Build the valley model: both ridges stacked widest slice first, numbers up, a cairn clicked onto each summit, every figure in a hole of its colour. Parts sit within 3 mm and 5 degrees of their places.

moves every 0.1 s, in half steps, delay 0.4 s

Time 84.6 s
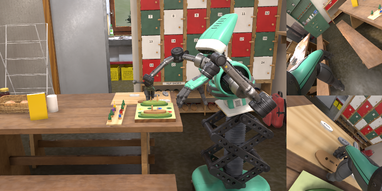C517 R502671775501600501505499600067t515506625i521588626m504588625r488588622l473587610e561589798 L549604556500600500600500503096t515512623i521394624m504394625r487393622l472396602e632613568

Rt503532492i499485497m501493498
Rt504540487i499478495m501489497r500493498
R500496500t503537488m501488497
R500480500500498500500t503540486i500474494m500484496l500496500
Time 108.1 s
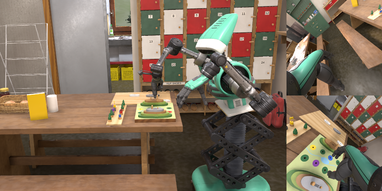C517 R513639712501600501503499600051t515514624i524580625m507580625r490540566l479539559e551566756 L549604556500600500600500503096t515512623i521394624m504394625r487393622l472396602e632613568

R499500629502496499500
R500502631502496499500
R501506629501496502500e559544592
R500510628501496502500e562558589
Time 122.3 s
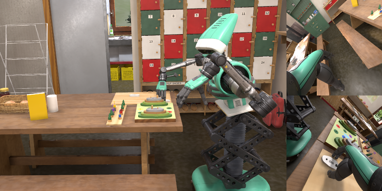C517 R533671778500600501486501401049t515515624i524579625m507579625r490540566l479539560e610603823 L549604556500600500600500503096t515512623i521394624m504394625r487393622l472396602e632613568

Rt500512500i500488500m500488500
Rt500511500i500488500m500489500
Rt500508500i500494500m500495500
Rt501505499i500496499m500497499
Rt502521493i498490496m499491496r500500497l500500498
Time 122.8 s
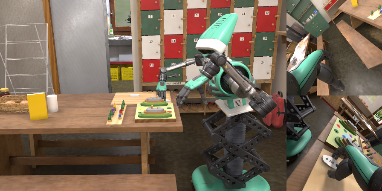C517 R533671778500600501486501401039t515519624i524574626m507573625r490540566l479539560e610603823 L549604556500600500600500503096t515512623i521394624m504394625r487393622l472396602e632613568

Rt504535486i497482494m499484493
R500496500t504539483i497480493m499482492r500500497l501500497
R497480500t504539483i498478493m499480492r500500497
R486462499500502500500i498477492m499480491l501501498
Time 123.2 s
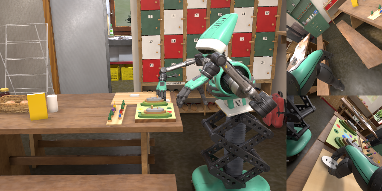C517 R533671778500600501486501401029t515524625i524568626m507568625r490540566l479539559e610603823 L549604556500600500600500503096t515512623i521394624m504394625r487393622l472396602e632613568

R446454498500512500500r500500497l500500498
R405454496500522500500t504535485i497480493m499482492r500500497l500500498
R383458491500532500500t504531488i498483495m499484494l500500498e414470488
R380460488500540500500t503528490i498484495m500486494r500501497l500501498e417466479
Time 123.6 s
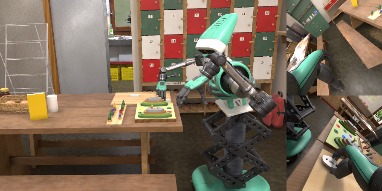C517 R532668778500600501486501401026t515526624i524568625m506567625r490540562l479539556e610603823 L549604556500600500600500503096t515512623i521394624m504394625r487393622l472396602e632613568

R386458486500548500500t503526492i498485496m500487495l500501498e428468477
R401462484500554500500t503524492i498486496m500488495l500501498e445474478
R421468483501558502500t503523493i498487496m499488496r500501499e466478484
R438470482500558503500t502522493m500489496r500501499l500501499e477480488
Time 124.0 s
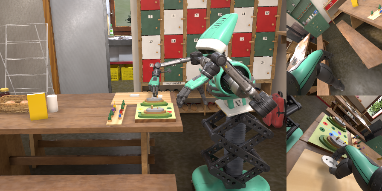C517 R516660777501600501472501404026t515526624i524567625m506567625r490540559l479540554e598599821 L549604556500600500600500503096t515512623i521394624m504394625r487393622l472396602e632613568

R456476482500558503500t502523493r500501499e489482493
R469480482500558503500t502526492i499486496m499488495r500501499e491482495
R479482481500558503500t503529489i498484495m499486494r499501499e496486495
R488484479500558500500t503531489i498484495e491490495
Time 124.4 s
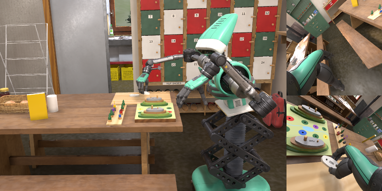C517 R492652773502600501434502425027t515525624i523567625m506567625r490541557l478541551e584592816 L549604556500600500600500503096t515512623i521394624m504394625r487393622l472396602e632613568

R496486480500556500500
R500486482500556500500t504532488i498483495m499485494r500501500
R507490481500558500500
R512490480500558500500
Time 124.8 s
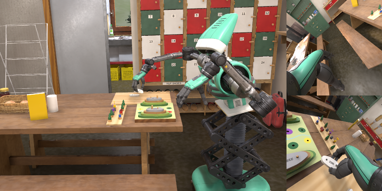C517 R486648769501600501409501460027t515525624i523567625m506567625r490542556l478542551e583589814 L549604556500600500600500503096t515512623i521394624m504394625r487393622l472396602e632613568

R516490479500558500500t503530489
R520492480500558500500e472476476
R523494481502558499500t503528490i498485495m500487495e471474475
R527494480500558497500e467476470
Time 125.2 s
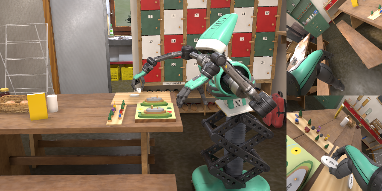C517 R486645765501600501400501501026t515526624i523567626m506567625r490543556l478542551e580586812 L549604556500600500600500503096t515512623i521394624m504394625r487393622l472396602e632613568

R532496479500558497500t503526491e466480469
R533496480502556499500i499486496e467480467
R536498480502556499500e468478465
R539498481500558497500t503527491e468484465
